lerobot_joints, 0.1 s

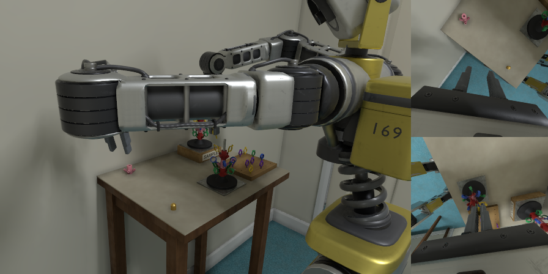R joints 106 7 -105 89 105 -84 -15, 415 8 187, 0 -12 -99, 100 6 -1, 7. L joints 87 66 -87 96 -81 74 -33, 484 297 173, 16 -30 -94, -88 -48 0, 36. Torso joints 420. Base. Camera -187 648 454, 67 -67 -31, -70 -72 5
{"right_j1.pos": 105.7, "right_j2.pos": 7.2, "right_j3.pos": -104.9, "right_j4.pos": 89.3, "right_j5.pos": 104.6, "right_j6.pos": -84.4, "right_j7.pos": -15.0, "right_grip.pos": 6, "left_j1.pos": 86.7, "left_j2.pos": 65.8, "left_j3.pos": -86.6, "left_j4.pos": 95.6, "left_j5.pos": -80.5, "left_j6.pos": 73.5, "left_j7.pos": -33.4, "left_grip.pos": 33, "t1.pos": 420.5, "forward.pos": 0.0, "left.pos": 0.0, "turn_left.pos": 0.0}

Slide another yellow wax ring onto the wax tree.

{"right_j1.pos": 104.0, "right_j2.pos": -8.8, "right_j3.pos": -109.8, "right_j4.pos": 79.5, "right_j5.pos": 104.4, "right_j6.pos": -92.5, "right_j7.pos": -10.0, "right_grip.pos": 6, "left_j1.pos": 86.7, "left_j2.pos": 65.7, "left_j3.pos": -86.7, "left_j4.pos": 95.6, "left_j5.pos": -80.5, "left_j6.pos": 73.5, "left_j7.pos": -33.4, "left_grip.pos": 33, "t1.pos": 420.7, "forward.pos": 0.0, "left.pos": 0.0, "turn_left.pos": 0.0}
